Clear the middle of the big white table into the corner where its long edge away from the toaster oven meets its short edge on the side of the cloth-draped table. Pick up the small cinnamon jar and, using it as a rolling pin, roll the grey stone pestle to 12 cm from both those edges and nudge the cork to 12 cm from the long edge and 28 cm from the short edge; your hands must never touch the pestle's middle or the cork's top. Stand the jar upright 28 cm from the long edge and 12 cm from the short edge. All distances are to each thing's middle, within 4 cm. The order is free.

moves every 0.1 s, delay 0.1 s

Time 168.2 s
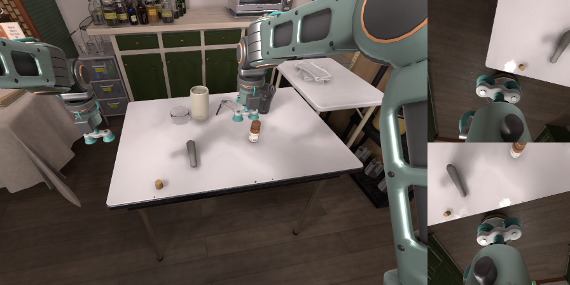C543 R523591375500600500599500516040e546508303 L419599360500600499598500517040e427512287

hold
R501502502500498500500 L499500496
R502505506500495500500 L498500490
R505510512500491500500 L496500480
R507514518501487500500 L494500471
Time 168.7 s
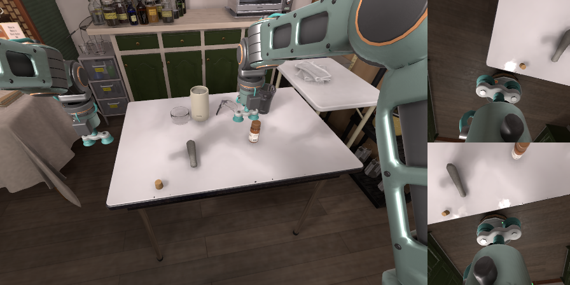C543 R524593377500600500598500521040e546509304 L419599357500600500599500517040e427511286

R509518523501483500500 L493499465
R509520525501482500500 L493499463
R510521526501481500500 L494500468
R510521526501481500500 L496500477
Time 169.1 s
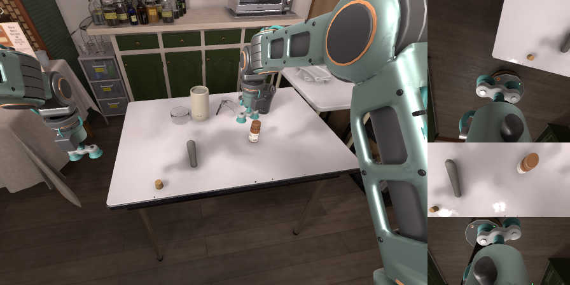C543 R527600386500600501590499544040e544516311 L415599343500600500598500517040e426504277

R510521526501481500500 L498500487
R510521526501481500500
R511521527501481500500
R511522529501481500500 L500500500
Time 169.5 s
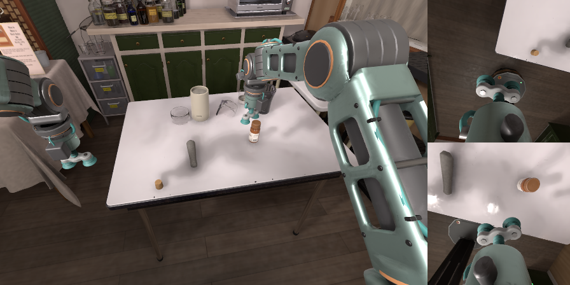C543 R532610399500600501572499570040e544531322 L414599338500600500598500517040e426501273

R511524531501482500500
R513527534501485500500
R512525531501489500500
R509518522501492500500
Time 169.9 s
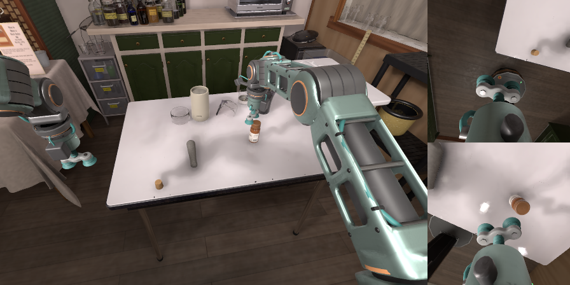C543 R537620411500600502556499583040e547546329 L414599338500600500598500517040e426501273

R505510512
R502503505501499500500
hold
hold
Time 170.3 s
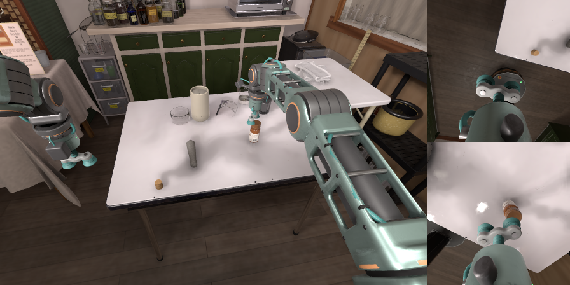C543 R539623416500600502551498586040e549560333 L414599338500600499598500517040e426501273

R500501501500500500460
R502505502
R504510503
R506516504501500500500
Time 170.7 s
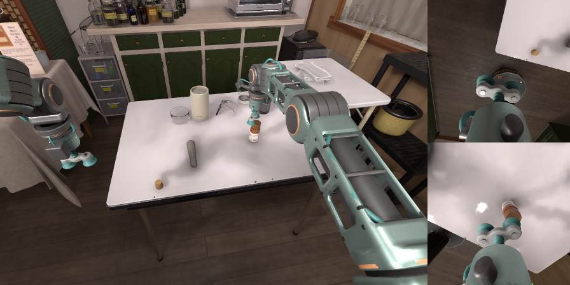C543 R539625416500600502551498586000e549561333 L414599338500600499598500517040e426501273

R506517505
R505515504
R502510503
R501508501
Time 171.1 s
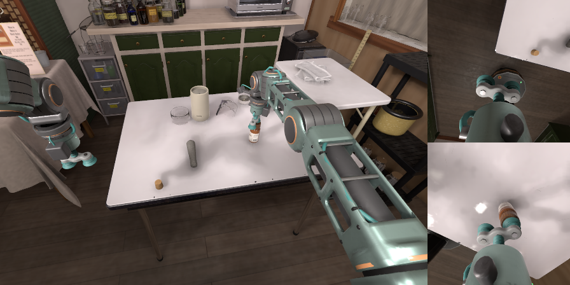C543 R541631418500600503551497586000e550569334 L414599338500600499598500517040e426501273

R500507500
hold
hold
hold
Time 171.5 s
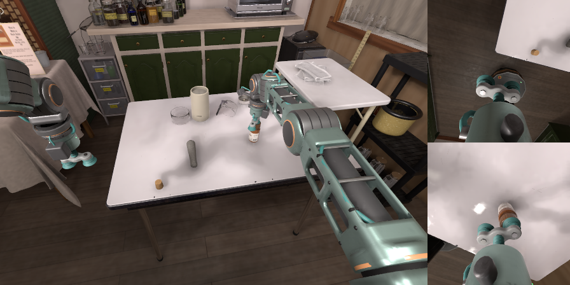C543 R541633419501600505551495586000e550571335 L414599338500600500598500517040e426501273

hold
hold
Re498501500
hold
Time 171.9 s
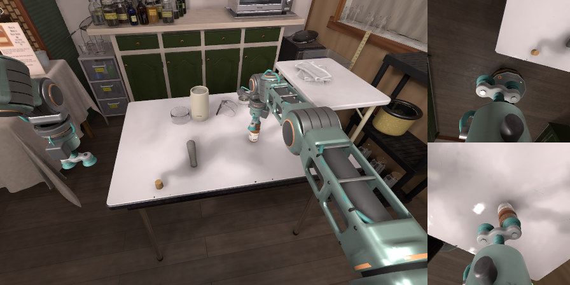C543 R541633419501600505551495586000e550571335 L414599338500600500598500517040e426501273

Re495507500
Re493516500
R499501497e493518499
R497495495
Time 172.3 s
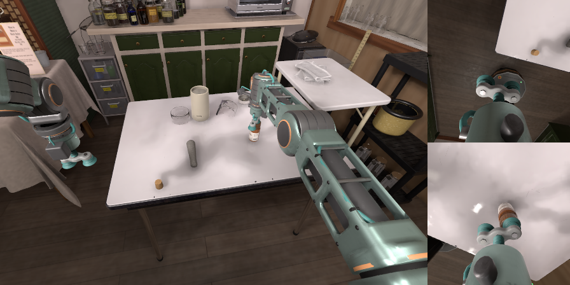C543 R541633419501600505551495586000e547572335 L414599338500600499598500517040e426501273

R493488492
R484478486
R474473480
R466473474
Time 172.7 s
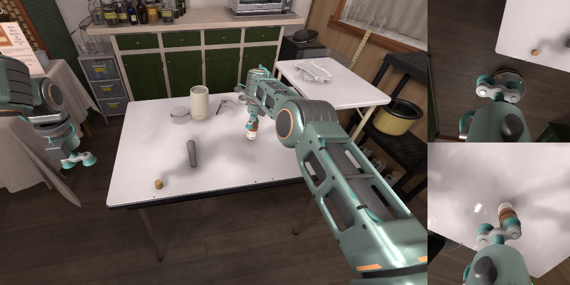C543 R536627415501600506551495586000e545565333 L414599338500600499598500517040e426501273

R461479471496500502500
R458487469
R456495469
R455499468496500501500
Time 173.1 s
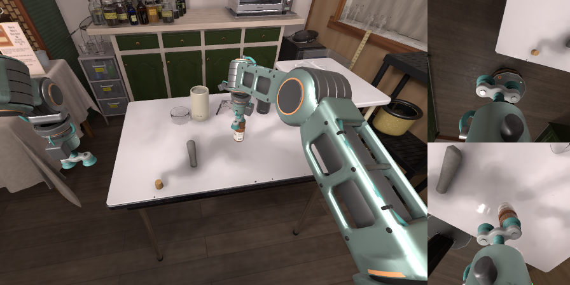C543 R520620404501600505551495586000e541547329 L414599338500600499598500517040e426501273

R456499468
R456499468496500502500
R456499468
R456499468496501502500
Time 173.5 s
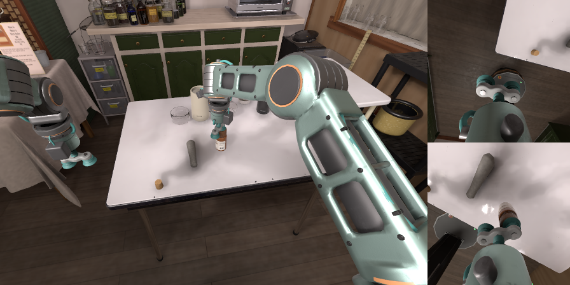C543 R501620391501600504551497586000e534540324 L414599338500600499598500517040e426501273

R455499468
R455499469496500502500e482502494
R456499469e482505495
R456499469496500502500e480505493
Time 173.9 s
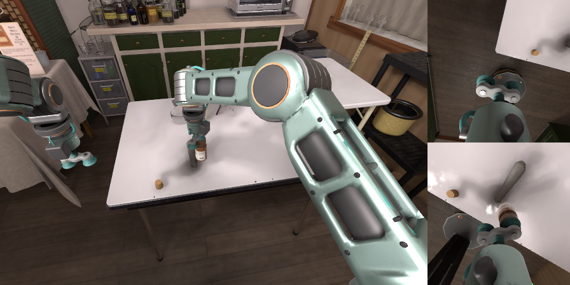C543 R482620379500600502551498586000e526538320 L414599338500600499598500517040e426501273

R458500470e479505492
R466504475
R476510482
R488517491496500502500
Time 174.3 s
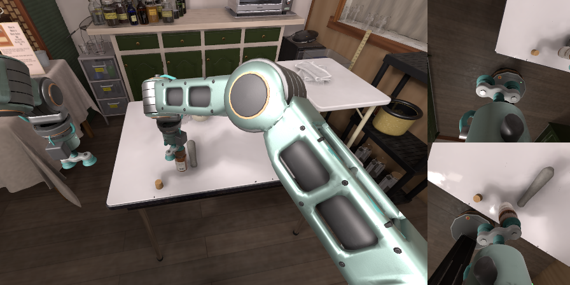C543 R466622368500600502551498586000e517540317 L415599338500600499598500517040e427501273

R496522497
R500521500
R501516500
R502510500
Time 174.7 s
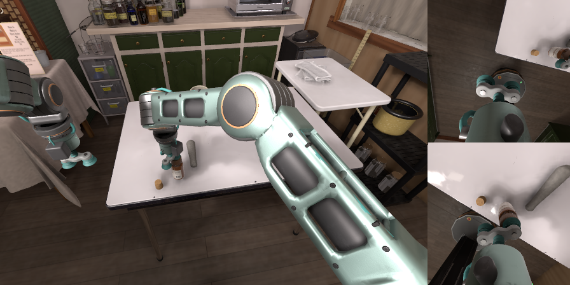C543 R464630366500600501551500586000e514545317 L414599338500600499598500517040e426501273

R502507500
hold
R501501501497500501530
hold
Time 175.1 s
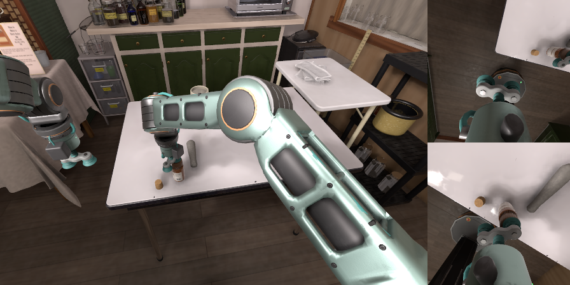C543 R464632366500600501551500586000e514546318 L414599338500600499598500517040e426501273

R501500500
hold
hold
hold
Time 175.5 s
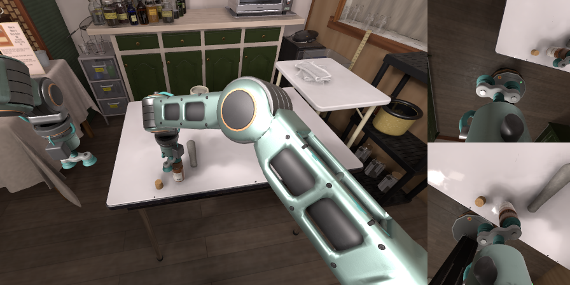C543 R464632366499600499551502586040e514547319 L414599338500600499598500517040e426501273

hold
R501491499 L506502504500502500500
R504482498 L514505508500504500500
R514473495 L526510515500507500500
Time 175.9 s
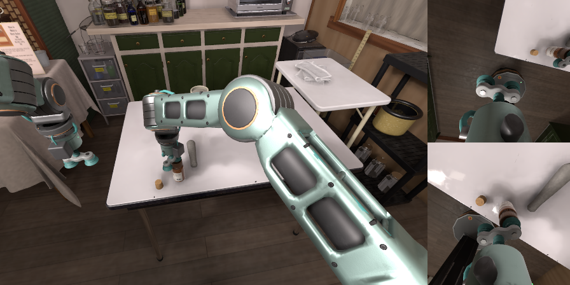C543 R464630366499600498551502586040e515546319 L416600339500600499599500515040e427501273

R526469492 L534513521500509500500
R538468489 L541516524500511500500
R546471487500500500500 L544517526501512500500
R550477485 L545517527501513500500
